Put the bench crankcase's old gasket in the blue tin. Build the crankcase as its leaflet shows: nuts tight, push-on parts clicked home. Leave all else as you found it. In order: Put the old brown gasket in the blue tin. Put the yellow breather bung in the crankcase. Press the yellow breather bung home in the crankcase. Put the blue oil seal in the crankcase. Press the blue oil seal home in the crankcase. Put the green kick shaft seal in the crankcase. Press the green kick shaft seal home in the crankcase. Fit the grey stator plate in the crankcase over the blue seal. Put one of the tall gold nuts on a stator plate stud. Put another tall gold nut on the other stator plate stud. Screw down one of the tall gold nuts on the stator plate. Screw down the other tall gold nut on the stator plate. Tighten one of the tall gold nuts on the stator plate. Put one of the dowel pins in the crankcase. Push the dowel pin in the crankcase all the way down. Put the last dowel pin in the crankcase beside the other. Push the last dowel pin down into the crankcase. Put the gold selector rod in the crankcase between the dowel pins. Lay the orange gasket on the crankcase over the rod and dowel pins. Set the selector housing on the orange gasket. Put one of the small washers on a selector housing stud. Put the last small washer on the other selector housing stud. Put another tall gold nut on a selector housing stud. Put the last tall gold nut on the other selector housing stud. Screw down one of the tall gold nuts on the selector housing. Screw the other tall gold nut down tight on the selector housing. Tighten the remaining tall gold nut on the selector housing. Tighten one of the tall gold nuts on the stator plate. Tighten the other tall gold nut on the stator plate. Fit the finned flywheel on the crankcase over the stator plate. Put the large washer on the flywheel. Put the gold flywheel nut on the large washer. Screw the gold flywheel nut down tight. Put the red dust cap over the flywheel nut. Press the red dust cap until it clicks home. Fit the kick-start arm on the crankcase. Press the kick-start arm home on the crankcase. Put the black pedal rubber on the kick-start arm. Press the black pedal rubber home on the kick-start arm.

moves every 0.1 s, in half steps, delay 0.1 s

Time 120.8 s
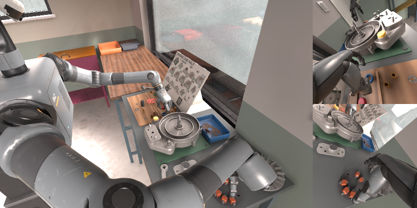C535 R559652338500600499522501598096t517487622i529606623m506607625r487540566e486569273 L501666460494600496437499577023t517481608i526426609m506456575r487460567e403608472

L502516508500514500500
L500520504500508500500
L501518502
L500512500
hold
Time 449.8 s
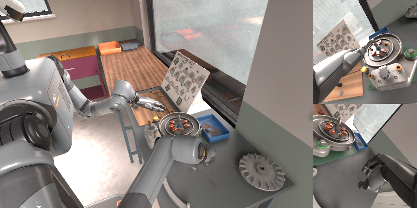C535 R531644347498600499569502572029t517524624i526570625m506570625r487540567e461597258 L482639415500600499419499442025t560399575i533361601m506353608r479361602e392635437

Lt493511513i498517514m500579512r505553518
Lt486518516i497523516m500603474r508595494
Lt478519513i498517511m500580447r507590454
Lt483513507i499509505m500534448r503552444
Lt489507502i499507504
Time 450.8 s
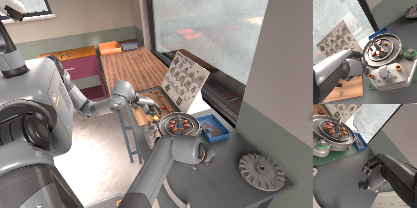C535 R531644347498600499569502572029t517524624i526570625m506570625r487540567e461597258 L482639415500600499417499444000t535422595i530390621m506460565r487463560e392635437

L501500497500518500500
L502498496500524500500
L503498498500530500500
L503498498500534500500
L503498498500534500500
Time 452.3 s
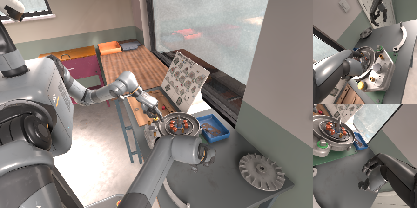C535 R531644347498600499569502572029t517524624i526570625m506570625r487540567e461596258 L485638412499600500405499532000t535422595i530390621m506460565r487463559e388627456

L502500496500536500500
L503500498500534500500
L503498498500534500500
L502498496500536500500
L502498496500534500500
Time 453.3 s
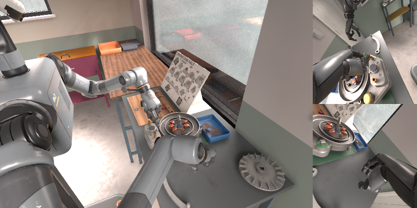C535 R531644347498600499569502572029t517524624i526570625m506570625r487540567e461596258 L486638411499600501440499580000t535422595i530390621m506460565r487463559e396619464

L500512500500506500500
L499512498
L500508500
hold
hold
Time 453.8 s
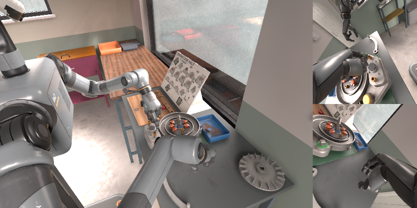C535 R531644347498600499569502572029t517524624i526570625m506570625r487540567e461596258 L486641411499600501442499581000t535422595i530390621m506460565r487463559e396620464

hold
L498508501
L498520501
L498528501
L499528498500498500500
L495518477
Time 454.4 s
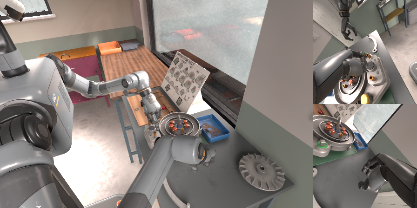C535 R531644347498600499569502572029t517524624i526570625m506570625r487540567e461596258 L486645411499600501442499581000t535422595i530390621m506460565r487463559e394621463

L487506456
L471500471
L452500494
L463500527
L490500548i499505502
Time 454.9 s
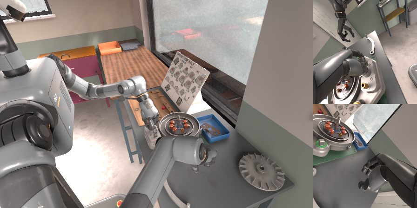C535 R532644346498600499569502572029t517524624i526570625m506570625r487540567e461596258 L480647405499600500441499581000t535422595i530384618m506460565r487463559e389622463

L526500538i499506502
L549502507i499505502
L534502472i500502501e535510481
L503500456
L469498472i500499500
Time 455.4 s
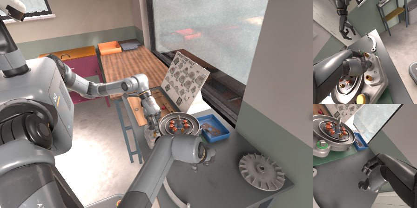C535 R532644347498600498569502572030t517524624i526570625m506570625r487540567e461596258 L486647407499600500441499581000t535422595i529392621m506460565r487463559e394622461

L450498498i500498499
L462500530
L494500551
L527500533i500504502
L545502501
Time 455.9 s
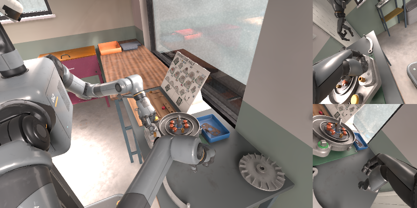C535 R531643347499600499569502572030t517524624i526570625m506570625r487540567e461596258 L480647411500600500441499581000t535422595i530389620m506460565r487463559e390621463

L531502470i500501500
L502500457
L470498474
L452498499i500499500
L465500531i500501501
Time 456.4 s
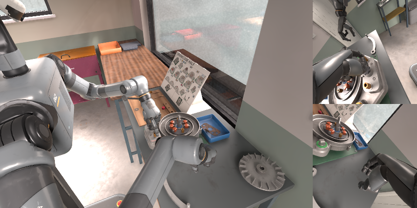C535 R532644346498600499569502572030t517524624i526570625m506570625r487540567e461596258 L482647405499600500441499581000t535422595i530385618m506460565r487463559e391622462

L493500549
L526500535i500505502
L549502507i499506502
L533502473i500503501
L502500457
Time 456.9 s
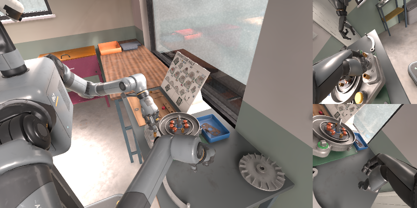C535 R532644347498600498569502572030t517524624i526570625m506570625r487540567e461596258 L485647410499600500441499581000t535422595i529391621m506460565r487463559e394621462

L469498472i500499500
L451498500
L463500532e460498511
L494500551
L527502533i500505502
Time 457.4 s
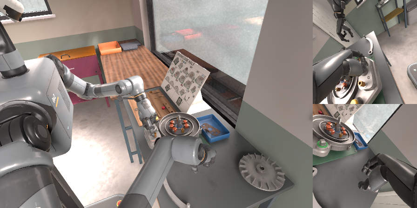C535 R531643346499600499569502572030t517524624i526570625m506570625r487540567e461597258 L479647408499600500442500581000t535422595i530387620m506460565r487463559e388621463

L546502502i500503501
L530500472i500501500
L502500457i500499500
L472498473
L452498499i500498499
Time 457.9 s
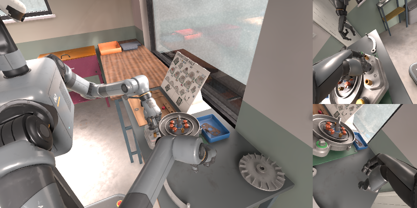C535 R532644347498600499569502572030t517524624i526570625m506570625r487540567e461597258 L485647405499600501441499581000t535422595i530389620m506460565r487463559e393622461

L462500530
L491502550i499506502
L526502535
L548502506i500504502
L532500471i500501501
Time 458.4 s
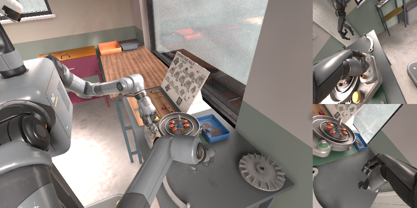C535 R531643347499600498569502572030t517524624i526570625m506570625r487540567e461597258 L483647411499600500441500581000t535422595i530390620m506460565r487463559e392621463

L501500455
L470498474
L451500500i500499499
L465500531
L494500551i499506502
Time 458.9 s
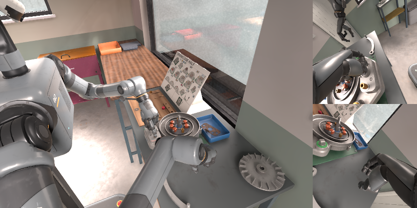C535 R531644346498600499569502572030t517524624i526570625m506570625r487540567e461597258 L480647406499600500441499581000t535422595i530386619m506460565r487463559e389621463

L527502533e513496502
L546502502e538504489
L532500471
L502500457i500499500
L470498474
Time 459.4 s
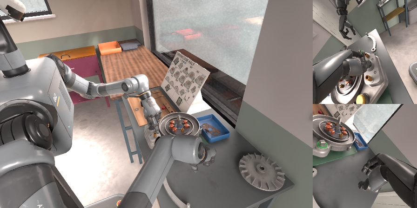C535 R532644347498600499569502572030t517524624i526570625m506570625r487540567e461596258 L486648407499600501441499581000t535422595i529391621m506460565r487463559e395622461

L452498502
L465500531i500504502
L493502549i499505502
L527502533i499505502
L547502504i500504501
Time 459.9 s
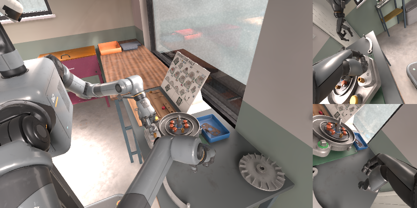C535 R531643347499600499569502572030t517524624i526570625m506570625r487540567e461596258 L480647411500600500442499581000t535422595i530389620m506460565r487463559e390620464

L533500473i500501500
L502500457
L469498472i500499500
L451500500i500499500
L466500533
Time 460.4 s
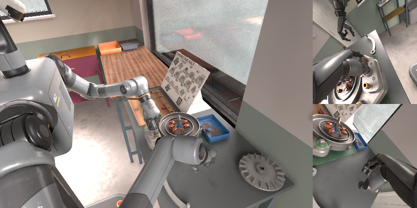C535 R532644346498600499569502572030t517524624i526570625m506570625r487540567e461596258 L482647405499600500441499581000t535422595i530385619m506460565r487463559e391622462

L494500551
L527500533i499505502
L549502507i499505502
L533502473i500501500
L502500457
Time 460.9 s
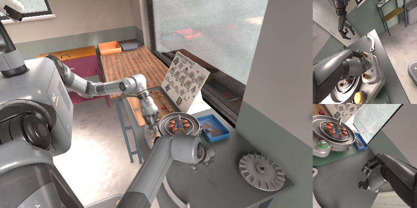C535 R532644347498600498569502572030t517524624i526570625m506570625r487540567e461596258 L485648410499600500442499581000t535422595i529391621m506460565r487463559e394621463

L470498474
L451498493
L453500492i500499500e467504499
L460496485i500503501
Li500504502
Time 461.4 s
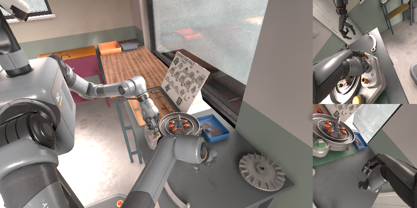C535 R533645348498600498569503572030t517524624i526570625m506570625r487540567e461596258 L483648408499600501436499577000t535422595i530383617m506460565r487463559e390622462

Li499506503
L467496485i499507503
L471496506i499508504
L477496524i499511505
L499496514
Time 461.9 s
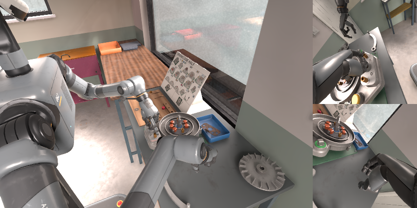C535 R533644347498600498569503572030t517524624i526570625m506570625r487540567e461596258 L482648410499600501436498577000t535422595i530383617m506460565r487463559e388621463

L525498494i499512504
L528500473i500502500
L510504459i500498499
L478502471i500496499
L451500493i501493498
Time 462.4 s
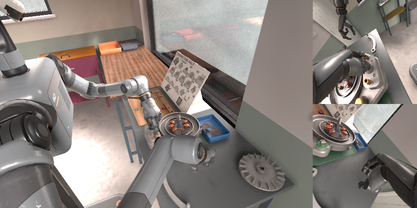C535 R532644347498600498569502572030t517524624i526570625m506570625r487540567e461596258 L486648406499600501440499580000t535422595i529396622m506460565r487463559e393621462

L451498516i501495498
L468496524i500498499
L499494510
L533498496i500500501
L533502473i500501501
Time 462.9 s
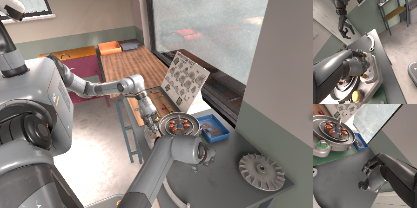C535 R530643347499600499569502572030t517524624i526570625m506570625r487540567e461596258 L482647411500600501440499580000t535422595i530389620m506460565r487463559e392620464

L510504459
L474502474i500500499
L450498495i500499499
L459498525e461498510
L490500548i499507503
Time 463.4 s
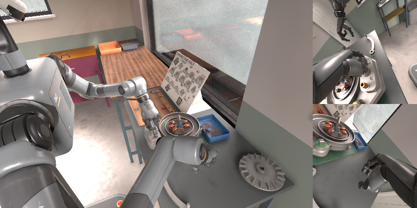C535 R532644346498600499569502572030t517524624i526570625m506570625r487540567e461596258 L480648405499600500441499581000t535422595i530384618m506460565r487463559e389621463

R501500506 L526502535
L548502510i500505502
R506504499 L533502473i500501500
L502498454
L471496471i500499500
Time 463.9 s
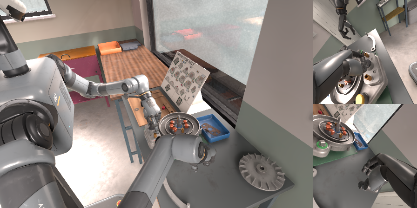C535 R532644347498600498569502572030t517524624i526570625m506570625r487540567e461597258 L486648408499600500441499581000t535422595i529391621m506460565r487463559e394621462

L451498493i500498500
L451500493i500498500
hold
Li499507503
Li499509503
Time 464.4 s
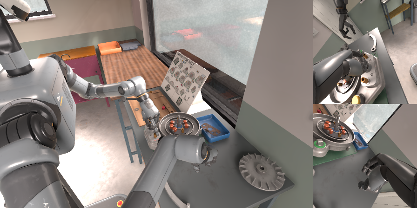C535 R533644347498600498569503572030t517524624i526570625m506570625r487540567e461597258 L483649408499600501436499577000t535422595i530383618m506460565r487463559e390622463

L470496481i499510504
L477496486
L488494491
L502494496i499510504
L513490502i499510504
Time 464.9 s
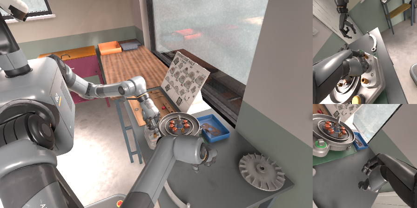C535 R532644347498600498569502572030t517524624i526570625m506570625r487540567e461596258 L484648408499600501437498577000t535422595i530386619m506460565r487463559e392621463

L512478504i499509503
L506468506
L502474511i500500499
R500500500 L501486513i501495498
L500492512i501494498
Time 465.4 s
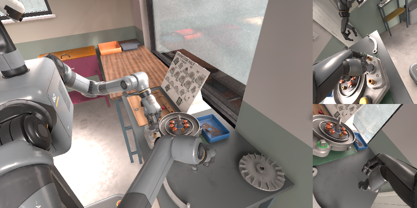C535 R532644347498600499569502572030t517524624i526570625m506570625r487540567e461597258 L486643409499600501441499581000t535422595i529396622m506460565r487463559e396619464

L499498510
hold
Li500499500
hold
hold
L497492507
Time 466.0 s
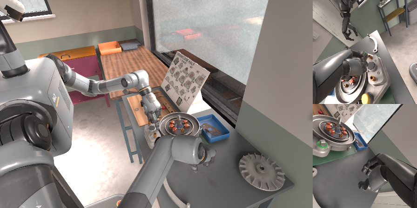C535 R532644347498600499569502572030t517524624i526570625m506570625r487540567e461596258 L486642411499600501441499581000t535422595i530390621m506460565r487463559e396619465

L493488516
L487490532
L482494546
L479496557e466492514
L478496563500502500500
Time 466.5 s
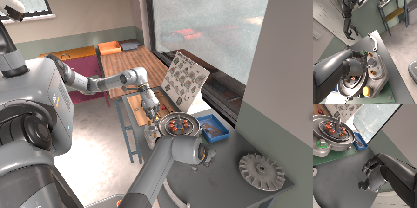C535 R532644347498600499569502572030t517524624i526570625m506570625r487540567e461597258 L483640419500600500441499581000t535422595i530390621m506460565r487463559e389617468

L480496555
L484496543
L490502530
L494508518
L498510508
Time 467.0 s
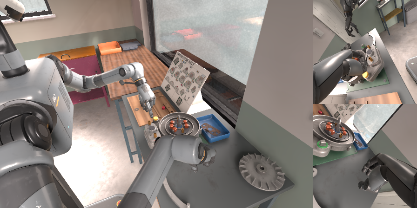C535 R531644347498600499569502572030t517524624i526570625m506570625r487540567e461597258 L479640431500600500442500581000t535422595i530390621m506460565r487463559e383614471

L499508503
hold
L500502500
hold
hold
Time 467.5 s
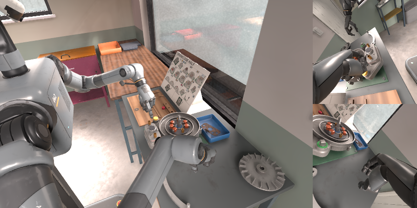C535 R532644347498600499569502572030t517524624i526570625m506570625r487540567e461597258 L479641432499600500442499581000t535422595i530390621m506460565r487463559e383614471

L498508501
L498516501
L500522500498500501500
L501524497
L495516477
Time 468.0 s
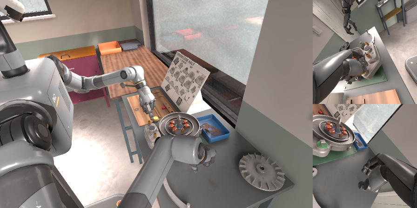C535 R532644347499600499569502572030t517524624i526570625m506570625r487540567e461597258 L478646432499600500442500581000t535422595i530390621m506460565r487463559e382615470

L488506458
L471500471
L452500494
L462500526i500504501
L490500548
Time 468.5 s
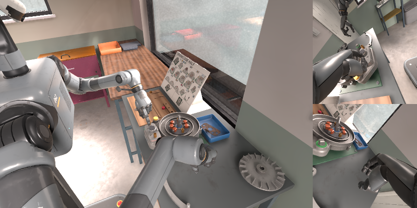C535 R532644346498600499569502572030t517524624i526570625m506570625r487540567e461597258 L472647428499600500442500581000t535422595i530385619m506460565r487463559e375615469

L525500536i499506502
L547502504
L533502470i500501501
L503500456
L469498472
